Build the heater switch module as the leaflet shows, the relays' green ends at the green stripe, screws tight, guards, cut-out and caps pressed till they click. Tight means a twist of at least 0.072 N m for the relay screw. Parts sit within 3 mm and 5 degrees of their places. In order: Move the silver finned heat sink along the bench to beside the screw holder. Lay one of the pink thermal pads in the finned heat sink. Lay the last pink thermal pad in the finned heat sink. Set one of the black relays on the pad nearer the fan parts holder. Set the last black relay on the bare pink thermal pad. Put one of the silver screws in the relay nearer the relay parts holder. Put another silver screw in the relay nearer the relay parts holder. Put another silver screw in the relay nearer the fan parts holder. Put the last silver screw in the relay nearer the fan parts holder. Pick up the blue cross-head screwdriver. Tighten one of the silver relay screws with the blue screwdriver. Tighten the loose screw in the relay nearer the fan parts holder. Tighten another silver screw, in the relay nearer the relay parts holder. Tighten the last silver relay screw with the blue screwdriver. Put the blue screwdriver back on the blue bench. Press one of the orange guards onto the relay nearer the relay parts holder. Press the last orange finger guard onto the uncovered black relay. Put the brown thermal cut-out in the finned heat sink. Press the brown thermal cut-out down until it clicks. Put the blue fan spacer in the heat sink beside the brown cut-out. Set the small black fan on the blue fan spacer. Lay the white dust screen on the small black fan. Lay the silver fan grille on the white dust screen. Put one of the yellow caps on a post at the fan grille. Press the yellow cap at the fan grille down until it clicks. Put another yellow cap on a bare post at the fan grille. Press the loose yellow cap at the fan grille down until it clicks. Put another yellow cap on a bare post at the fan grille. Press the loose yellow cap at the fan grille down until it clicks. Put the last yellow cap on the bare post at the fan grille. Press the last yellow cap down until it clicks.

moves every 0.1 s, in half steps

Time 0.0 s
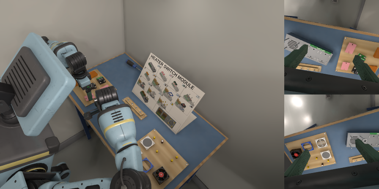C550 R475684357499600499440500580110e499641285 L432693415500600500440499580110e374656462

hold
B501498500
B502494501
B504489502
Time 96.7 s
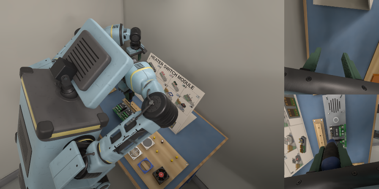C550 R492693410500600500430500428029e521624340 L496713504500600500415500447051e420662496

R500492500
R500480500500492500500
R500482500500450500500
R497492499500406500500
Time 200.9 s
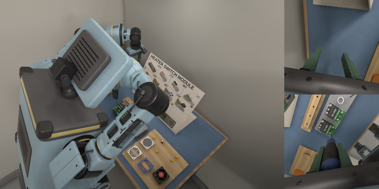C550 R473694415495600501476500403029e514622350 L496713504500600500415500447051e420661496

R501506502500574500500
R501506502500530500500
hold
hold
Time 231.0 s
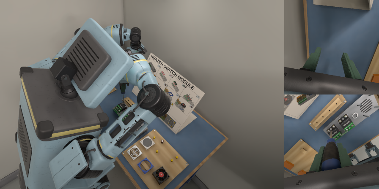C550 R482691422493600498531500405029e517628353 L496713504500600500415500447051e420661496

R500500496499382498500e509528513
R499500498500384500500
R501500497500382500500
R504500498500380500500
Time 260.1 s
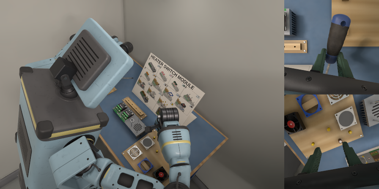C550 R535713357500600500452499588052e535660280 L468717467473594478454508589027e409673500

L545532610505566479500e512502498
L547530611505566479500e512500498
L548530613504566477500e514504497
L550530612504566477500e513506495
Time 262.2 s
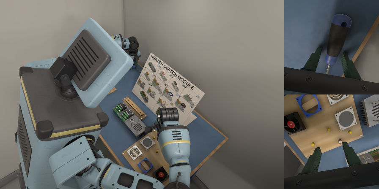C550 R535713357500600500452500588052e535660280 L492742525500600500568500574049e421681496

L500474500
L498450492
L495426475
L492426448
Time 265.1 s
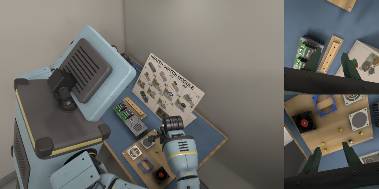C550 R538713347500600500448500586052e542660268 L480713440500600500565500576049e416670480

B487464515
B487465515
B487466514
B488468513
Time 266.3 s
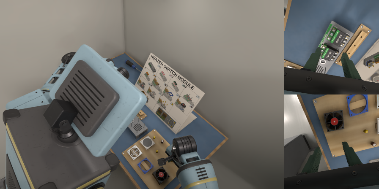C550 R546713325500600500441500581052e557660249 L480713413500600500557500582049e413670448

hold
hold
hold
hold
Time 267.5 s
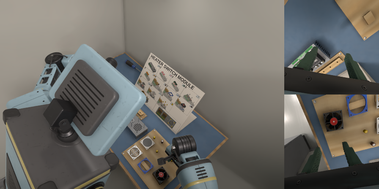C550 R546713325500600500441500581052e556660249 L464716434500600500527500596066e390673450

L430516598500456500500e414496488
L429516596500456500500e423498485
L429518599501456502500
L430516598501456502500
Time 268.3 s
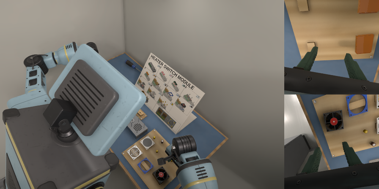C550 R546713325500600500441500581052e556660249 L431724480501600500457501590066e364673444

L429516596500456500500
L434524588501460502500
L446530575503466501500
L469534544503480501500
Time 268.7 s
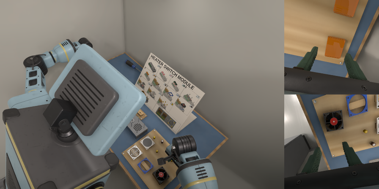C550 R546713325500600500441500581052e556660249 L419728496501600500435501576066e363674443

L491532516500492500500
L501522502
hold
hold
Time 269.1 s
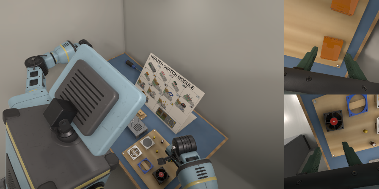C550 R546713325500600500441500581052e556660249 L418733498501600500432501573066e364675443

hold
hold
hold
L502514499e500496500
L503528501e503498501
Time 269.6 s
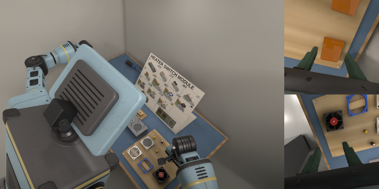C550 R546713325500600500441500581052e556660249 L418735498500600500432500573066e364675444

L503534501
L500532500
L500520500
hold
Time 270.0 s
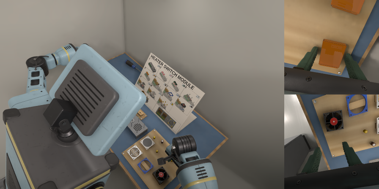C550 R546713325500600500441500581052e556660249 L418741498500600500432501573066e364676444

hold
hold
L500500500501500502460
L500500500501500502460
L500500500500500500460
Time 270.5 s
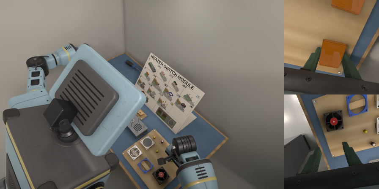C550 R546713325500600500441500581052e556660249 L418740498500600500432500573050e365676444

L500500500500500500460
L500500500500500500490
L500500500500500500490
L500490500500500500490
L502476499
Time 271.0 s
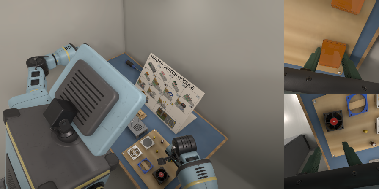C550 R546713325500600500441500581052e556660249 L418740498500600500432500573049e365676444

L514464483
L532458455500502500500
L551460431
L563470415
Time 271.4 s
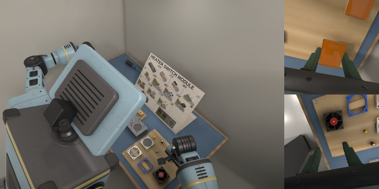C550 R546713325500600500441500581052e556660249 L425731489500600501433499574049e363674443

L567482406
L571484404497502499500
L571484404e529496511
L571482404500502500500e537494514
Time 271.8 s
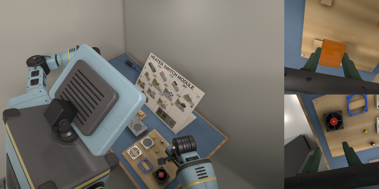C550 R546713325500600500441500581052e556660249 L440727469500600500433500575049e367674445

L571480404500502500500e547498515
L571482404e554502516
L572484406498502501500e566500516
L571484404
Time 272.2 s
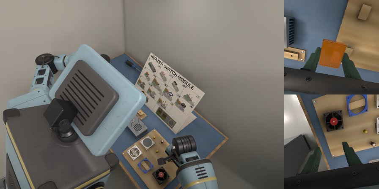C550 R546713325500600500441500581052e556660249 L453724451500600501434499575049e379674448

L569482405500502500500
L571482404
L568486408499502498500
L563492415e585494497
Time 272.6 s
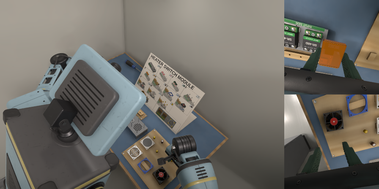C550 R546713325500600500441500581052e556660249 L471720428499600501435499576049e398674450

L546504438498502501500
L524520469
L506526490
L500512500
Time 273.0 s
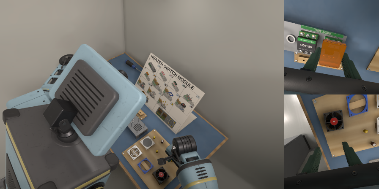C550 R547713325500600500441500581052e556660249 L477722419499600501436499577049e407675449

hold
L500500500
hold
L500504500
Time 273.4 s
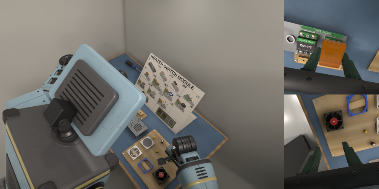C550 R546713325500600500441500581052e556660249 L477723419499600501436499577049e407675449

L503512501500502500500
L503516501
L501514502
L500510500
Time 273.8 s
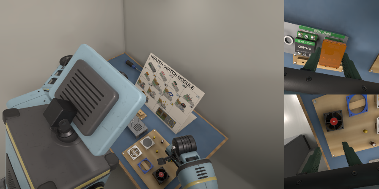C550 R546713325500600500441500581052e556660249 L477726419499600501437499577049e407676449

L500508500
L500506500
hold
hold
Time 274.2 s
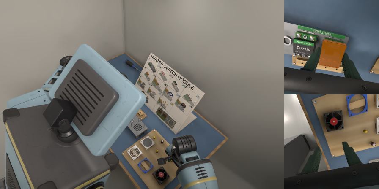C550 R546713325500600500441500581052e556660249 L477727419499600501437499577049e407677449

hold
L500512500
L500522500
L500528500
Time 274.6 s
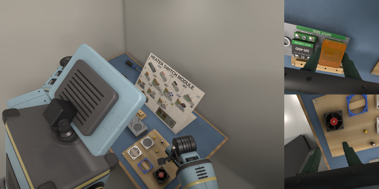C550 R546713325500600500441500581052e556660249 L478729419500600501437499577049e407678449

L498532501
L498534501
hold
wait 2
L497526499
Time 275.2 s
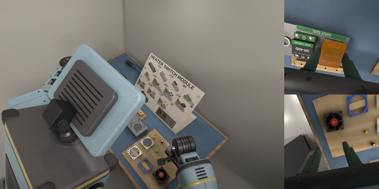C550 R546713325500600500441500581052e556660249 L478729419500600501437499577049e407678449

L498516501
L497506499
L500498500
hold
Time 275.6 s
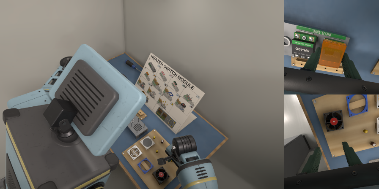C550 R546713325500600500441500581052e556660249 L478729419500600501437499577049e407678449

L500496500
hold
hold
L497496499499500503510
L497496499499500503506
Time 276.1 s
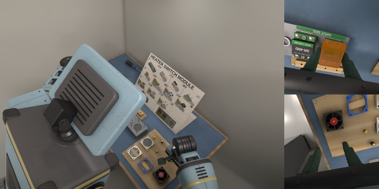C550 R546713325500600500441500581052e556660249 L477729419500600501437499577049e407678449

hold
L500500500
L500494500
L500478500
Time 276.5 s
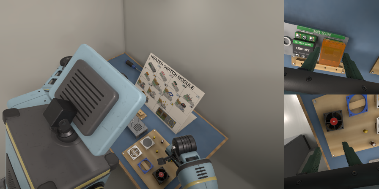C550 R546713325500600500441500581052e556660249 L477727419499600501437499577055e407678449

L485462510
L459456529e454474507
L431468549e415478508
L411492563e389492502
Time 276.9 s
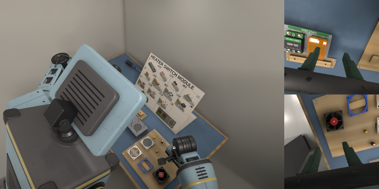C550 R546713325500600500441500581052e556661249 L467719427499600501437499577055e397673450

L404506571499500498510e379498491
L401512573e378498482
L401510573
L399510574
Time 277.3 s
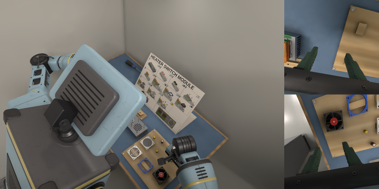C550 R546713325500600500441500581052e557661249 L445722442500600500437500578065e371673446

L401508573
L401510573
L401510573503498501500
L400512571
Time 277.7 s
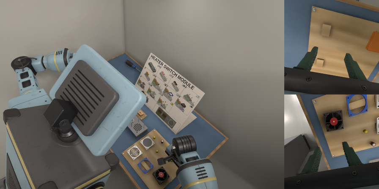C550 R546713325500600500441500581052e556661249 L426723456500600500436500577065e351671437

L400510571
L401510573500500500500
L404514571
L412522564
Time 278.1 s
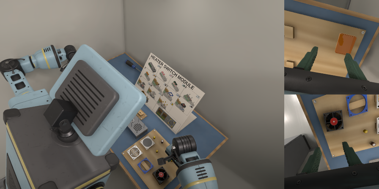C550 R546713325500600500441500581052e556661249 L404726472500600500436500577065e340669429

L436528546
L470534521
L493528504
L502514499
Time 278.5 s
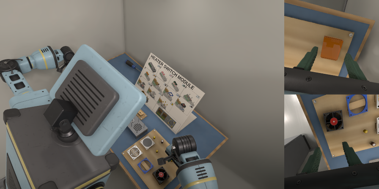C550 R546713325500600500441500581052e556661249 L395732478500600500436500577065e338668427

hold
hold
hold
L500514500
L500530500
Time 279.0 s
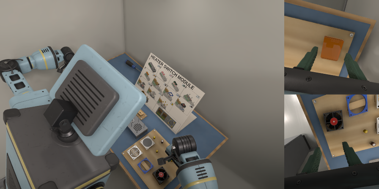C550 R546713325500600500441500581052e556661249 L395733478500600500436500577065e338668427

L500536500
L503532501
L502520499
hold
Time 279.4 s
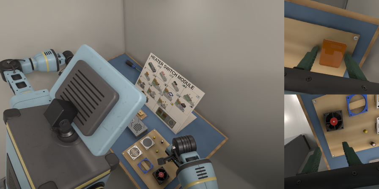C550 R546713325500600500441500581052e556661249 L395740478500600500436500577065e339669428

hold
hold
L501500502500500500460
L501500502500500500460e498506501
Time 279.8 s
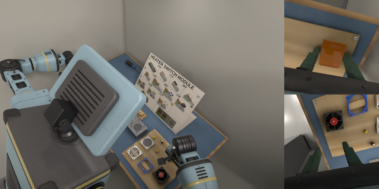C550 R546713325500600500441500581052e556661249 L395740478500600500436500577051e339669428

L500500500500500500460e497508499
L498500501500500500490
L500498500500500500490
L502484499500500500490
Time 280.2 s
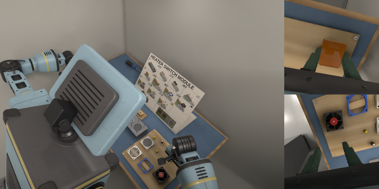C550 R546713325500600500441500581052e556660249 L396740478500600500436500577049e339670428

L508468493
L531460474
L561460453
L582468437
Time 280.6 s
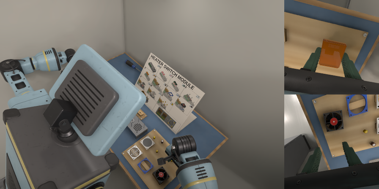C550 R546713325500600500441500581052e556660249 L405732471500600501436499577049e340669428

L593478428
L597484424
L597486424
L597486424
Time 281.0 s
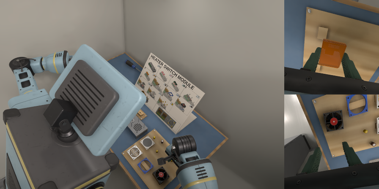C550 R546713325500600500441500581052e557660249 L423728456500600501436499577049e349671436

L596486425e574508544
L596484425e585504542
L596484425
L597486424498502501500
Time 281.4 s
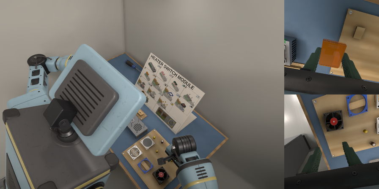C550 R546713325500600500441500581052e556660249 L447725438499600501436499577049e368673445

L597486424
L596484425e616500521
L596484425e620496511
L597484424e626496501
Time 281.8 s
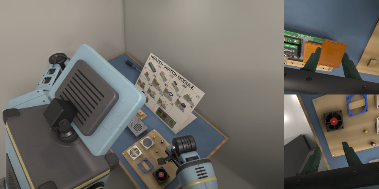C550 R546713325500600500441500581052e556660249 L468721422499600501437499577049e394673450

L596486425e623496492
L591488429e616496482
L580496438e599498477
L551514460
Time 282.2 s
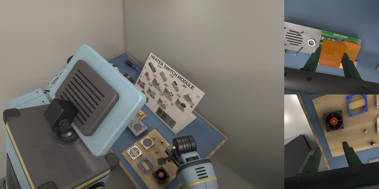C550 R546713325500600500441500581052e556660249 L486720407499600501437499578049e419673447

L521528484
L501520497
L498508501
hold
